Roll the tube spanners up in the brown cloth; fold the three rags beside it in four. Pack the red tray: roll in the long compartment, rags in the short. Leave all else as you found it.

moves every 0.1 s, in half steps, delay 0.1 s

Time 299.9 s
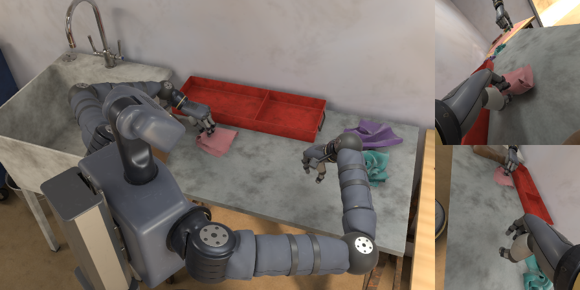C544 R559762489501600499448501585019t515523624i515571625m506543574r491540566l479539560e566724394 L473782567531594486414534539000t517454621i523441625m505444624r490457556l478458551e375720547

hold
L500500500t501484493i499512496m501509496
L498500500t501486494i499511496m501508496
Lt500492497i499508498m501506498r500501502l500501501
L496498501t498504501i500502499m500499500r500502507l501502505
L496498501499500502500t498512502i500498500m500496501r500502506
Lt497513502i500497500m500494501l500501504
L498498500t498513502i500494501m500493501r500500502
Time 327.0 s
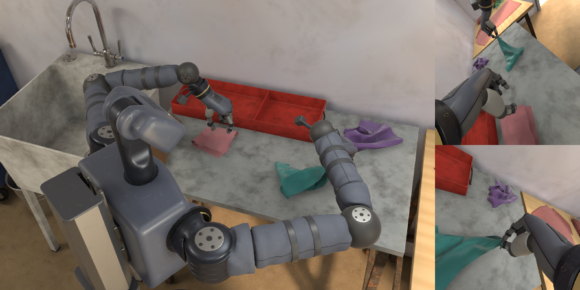C544 R579759496499600498577502564000t517540623i519553624m506545563r490543556l478542551e567710400 L488751537500600500405500533024t515481624i516426625m506456574r490460566l479461560e388715553

R525520494
R525518494
R523516492500498500500
R523516492
R523516494502498500500
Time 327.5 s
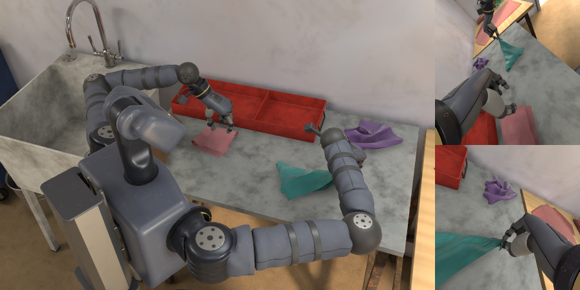C544 R585763495498600498576502565000t517540623i519553624m506545563r490543556l478542551e567712398 L488751537500600500405500533024t515481624i516426625m506456574r490460566l479461560e388715553

R521516495
R519514493
R517512494500498500500
R510506498
R504502499
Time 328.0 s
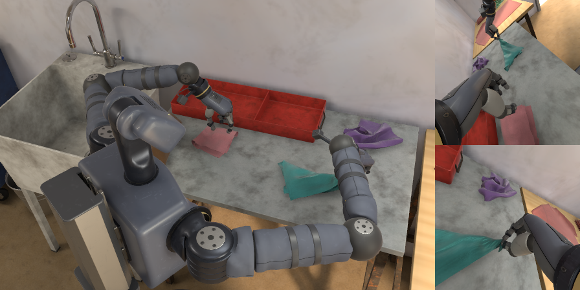C544 R591768493498600499575502566000t517540623i519553624m506545563r490543556l478542551e567715396 L488751537500600500405500533024t515481624i516426625m506456574r490460566l479461560e388715553

hold
hold
hold
L510500489500498500500
L520500481500496502500t500499500e520496507
L527500475500496502500t500495500i500504500m500500499r500500499l500500499
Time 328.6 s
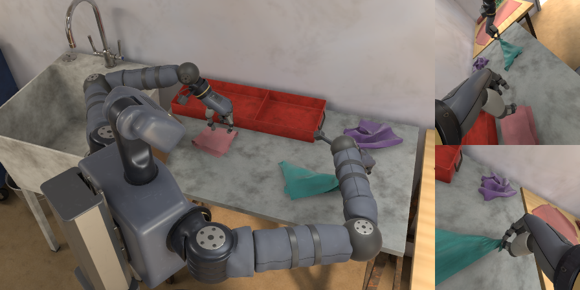C544 R591768493499600499575502566000t517540623i519553624m506545563r490543556l478542551e567715396 L489751536500600500405500532024t515481624i516426625m506456574r490460566l479461560e389716553

L528500473500496500500t500499500i500501500m500500501r499500500l499500500
L528502471500494500500t500496500i500503500m500500499r500500499
L530502470502494500500t500501500i499500500m500500501r500500501
L532502470502494500500i500499500l501500500
L534504469500494500500t499500500i499500500
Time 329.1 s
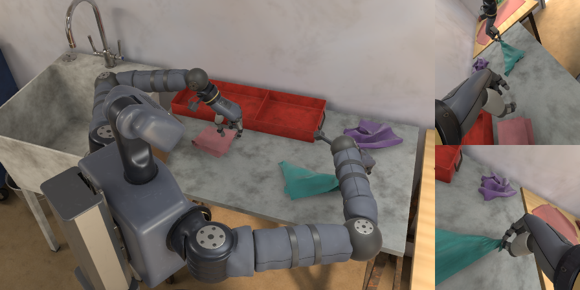C544 R591768493499600499575502566000t517540623i519553624m506545563r490543556l478542551e567715396 L497752529499600500404499527019t515477624i515429625m506457574r490460566l478461559e398716556

L533506467500494500500t500501500i500500501
L535506467500494500500i500499500
L535506467500492500500t500495500i500504500m500500499r500500499e550500502
L538506468500492500500t500500501i500502499m500500499e548498503
L537508466500492500500t500496499i500506499l500500499
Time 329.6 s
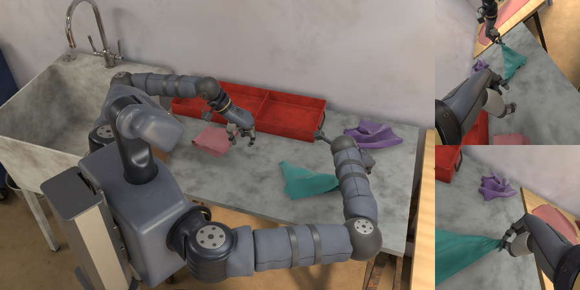C544 R591768493499600499575502566000t517540623i519553624m506545563r490543556l478542551e567715396 L507753519499600500402499520018t515476624i515429625m506457574r490460566l479461559e414717557

L537508466500492500500t500499500i500501500l500500501
L538508468500492500500t500501500i500499501m500500501l500500501
L538510468500492500500t500501500
L540512468500492500500t500501500
L540512468500492500500t500499500i500502500
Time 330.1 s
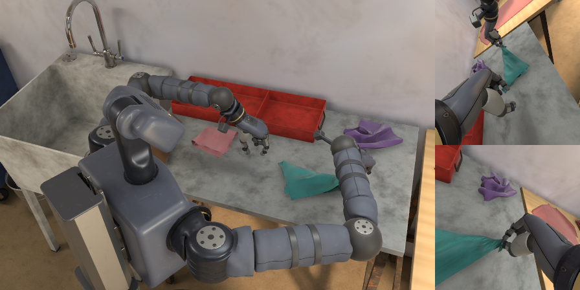C544 R591768493499600499575502566000t517540623i519553624m506545563r490543556l478542551e567715396 L518756510498600500401498513018t515476624i515429626m506457574r490460566l479461560e429719556

L538512470500490500500
L536512471500490498500
L536512471501492498500
L537514473502492500500i500502499e548502484
L537514475500492500500i500501500e547498482
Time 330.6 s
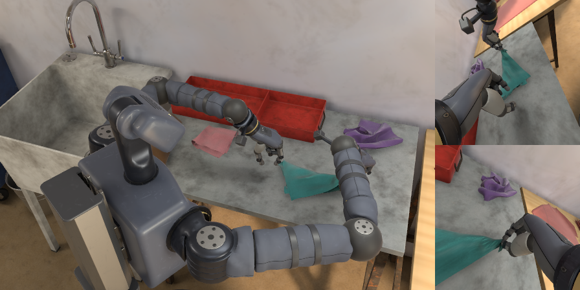C544 R591768493499600499575502566000t517540623i519553624m506545563r490543556l478542551e567715396 L527759502499600500400499505016t515475624i515431626m506457574r490460566l479461560e440721552

L538514476500492500500i500501500e545504481
L536516477500490500500t500496499i500505499m500500499l500500499
L531520476500490500500t500499500i499500500m500499500
L530522478500492498500
L530524480500492498500i500499500r500500501
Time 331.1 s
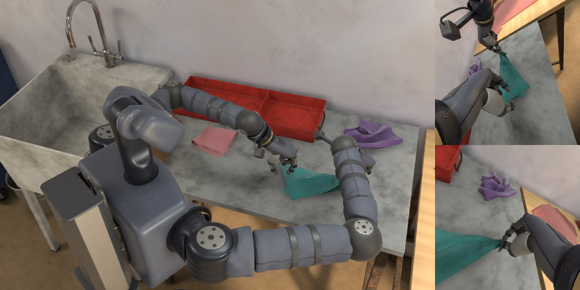C544 R591768493499600499575502566000t517540623i519553624m506545563r490543556l478542551e567715396 L538764494498600500400498496014t515474624i515434625m506456574r490460565l478461559e454723546

L528526481500492500500i500499500
L527526483500492500500
L525524486500492500500
L523522484500494500500t500499500i500501500m500501500
L521522487502494500500i500501500
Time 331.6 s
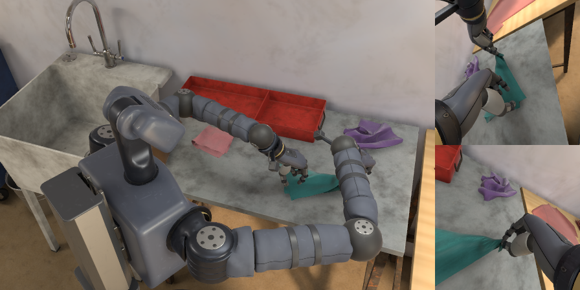C544 R591768493499600499575502566000t517540623i519553624m506545563r490543556l478542551e567715396 L546771490498600500401498488015t515474624i515432625m506456574r490460566l478461559e462727540

L518518489501494498500
L511510493
hold
hold
hold
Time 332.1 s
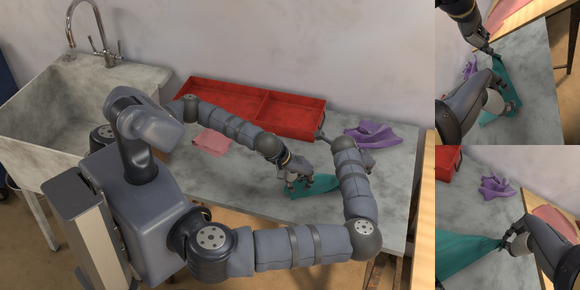C544 R591768493499600499575502566000t517540623i519553624m506545563r490543556l478542551e567715396 L549775488499600500401499485014t515473624i515433625m507457574r490460566l478461559e464729538

hold
R500502498 L500506500
R498504499 L502510501
R496504501 L502514501
R496506501 L504514501
R496506499 L505516503500498500500
